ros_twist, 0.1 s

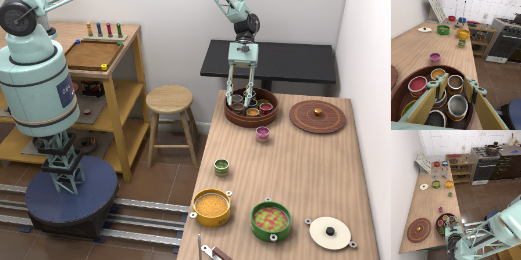R 893 10 75, -1 -77 -64, -100 1 0, 51. Camera 1015 -1374 1050, -17 76 -63, 98 19 -4

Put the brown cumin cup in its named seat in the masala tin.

twist: {linear: {x: 0.003, y: 0.004, z: -0.010}, angular: {x: 0.00, y: -0.01, z: -0.07}}
gripper: {position: 0.066}
